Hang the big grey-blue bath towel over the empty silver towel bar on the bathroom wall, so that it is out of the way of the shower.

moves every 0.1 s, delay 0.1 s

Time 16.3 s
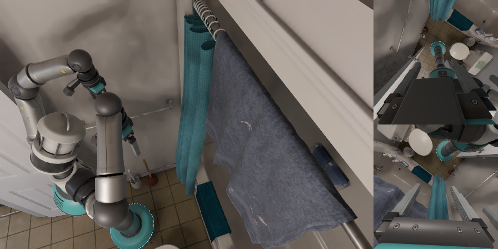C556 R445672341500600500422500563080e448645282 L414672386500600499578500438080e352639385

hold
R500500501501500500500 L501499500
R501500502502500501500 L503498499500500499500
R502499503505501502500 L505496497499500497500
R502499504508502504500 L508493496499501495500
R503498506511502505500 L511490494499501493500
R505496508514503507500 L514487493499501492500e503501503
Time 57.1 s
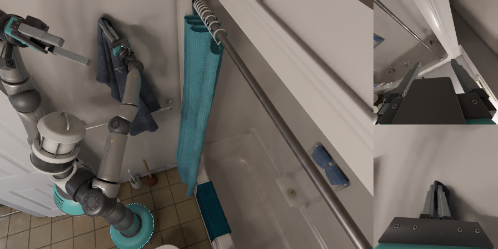C556 R405632471440450563572502570007e428683370 L438576348591506459487410458080e362636368

hold
hold
hold
R501500497500499499500
R503500494499498497500e515496495
R506501489497497493500e530490488
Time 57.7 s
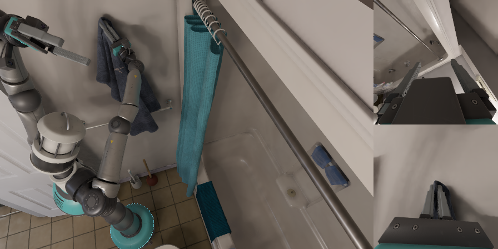C556 R405632471439452563571501570007e430682370 L437576348591506459487410458080e361636368

R508502483495497490500e537484482 Le501500499
R511503479492499488500
R511503476489502488500
R510503475488505489500
R509504476488508490500
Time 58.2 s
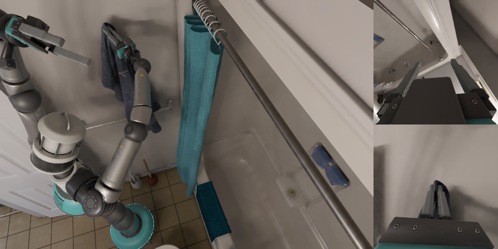C556 R412634459433479572573499568007e451669354 L438576348591506459487410458080e362636368

R509506478488510491500
R510508478488511491500
R511510477488511492500
R512512477488511492500
R512516478487510492500
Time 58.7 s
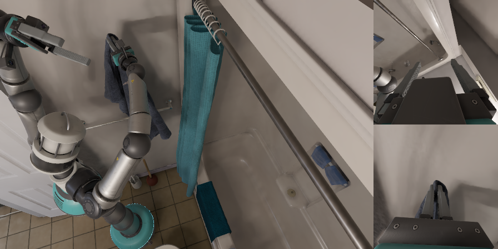C556 R418639448447504585585500553007e455653331 L438576348591506459487410458080e362636368

R511519480486509492500
R510523481485508492500
R510526482485507492500e483485481
R510528484484506493500e488490488 Le499500500
R510529485484506493500e490493493
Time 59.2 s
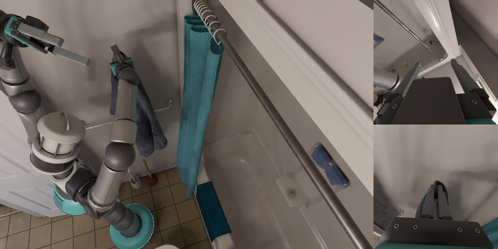C556 R424652437462534586591501540007e447643319 L438576348591506459487410458080e362636368

R509531486483505493500e491495496
R508531486483505493500e493497499
R509530486484505494500e496498501 Le497499503
R509531485483504494500e497499503
R509532485483504494500e499501506
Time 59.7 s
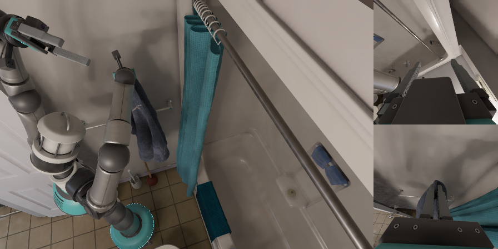C556 R429671429476566571595501531007e444641318 L438576348591506459487410458080e361636368

R508531486483504495500e501503508 Le501500500
R508530486483504496500e503504510
R508528486484504496500e504505511
R507525488486504496500e504505510
R506519490489503497500e504505509
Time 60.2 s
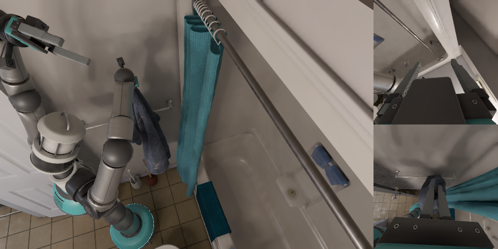C556 R433685422485584553597502524007e446644323 L438576348591506459487410458080e361636368

R503512493493502498500e503504507
R502507496495501499500e502503504 Le501500499
R501503497e501501503
Re501500500
hold
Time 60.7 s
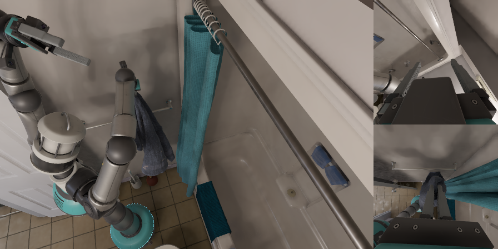C556 R434690420488588546597502523007e447645326 L438576348591506459487410458080e361636368

hold
hold
hold
R500498500
hold
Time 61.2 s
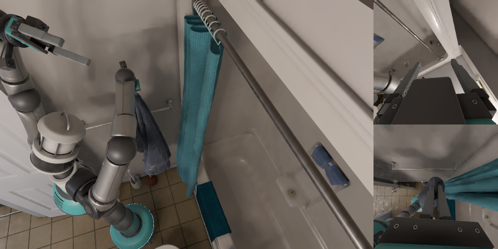C556 R434689420488588546597502523007e447645326 L438576348591506459487410458080e361636369

R500498499
hold
hold
hold
hold
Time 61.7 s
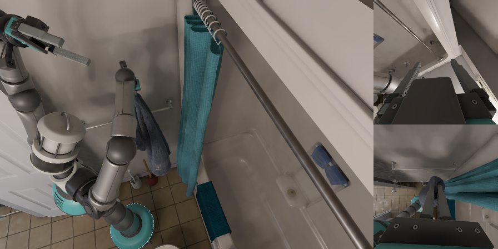C556 R434689420488588546597502523007e447645325 L438576348591506459487410458080e361636369

hold
hold
hold
hold
hold
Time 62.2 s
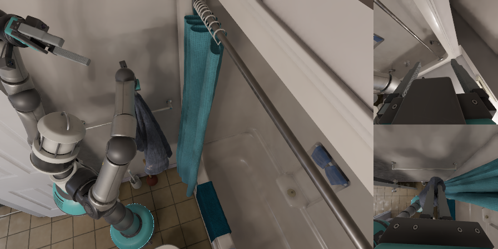C556 R434689420488588546597502523007e447645325 L438576348591506459487410458080e361636369

hold
hold
hold
hold
hold
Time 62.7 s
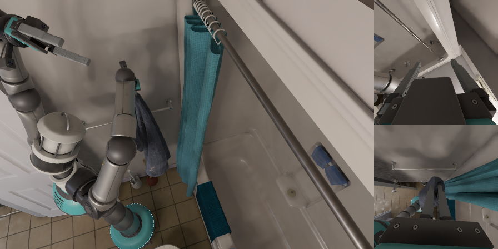C556 R434689420488588546597502523007e447645325 L438576348591506459487410458080e361636369

hold
hold
hold
hold
hold
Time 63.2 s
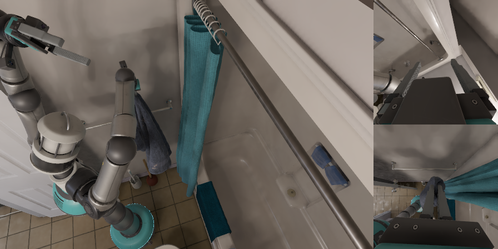C556 R434689420488588546597502523007e447645325 L438576348591506459487410458080e361636369

hold
hold
hold
hold
hold
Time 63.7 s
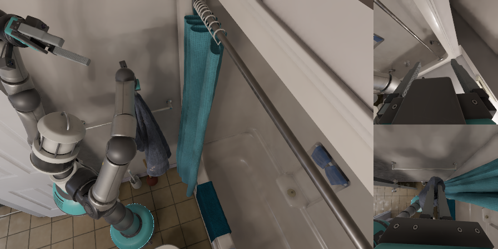C556 R434689420488588546597502523007e447645325 L438576348591506459487410458080e361636369

hold
hold
hold
hold
hold
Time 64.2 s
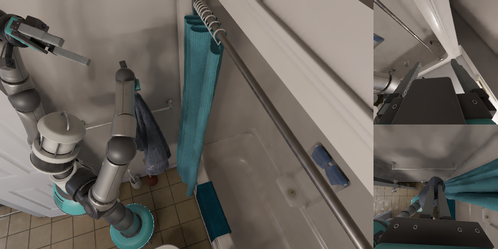C556 R434689420488588546597502523007e447645325 L438576348591506459487410458080e361636369

hold
hold
hold
hold
hold
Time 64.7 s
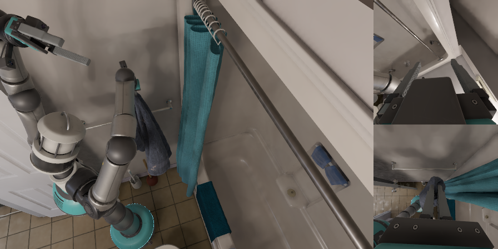C556 R434689420488588546597502523007e447645325 L438576348591506459487410458080e361636369

hold
hold
hold
hold
hold
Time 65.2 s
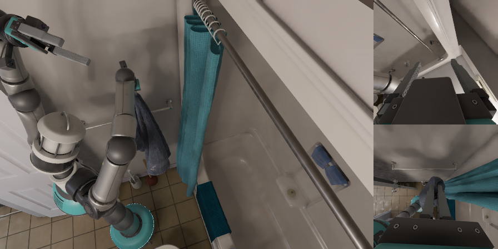C556 R434689420488588546597502523007e447645325 L438576348591506459487410458080e361636369

hold
hold
hold
hold
hold
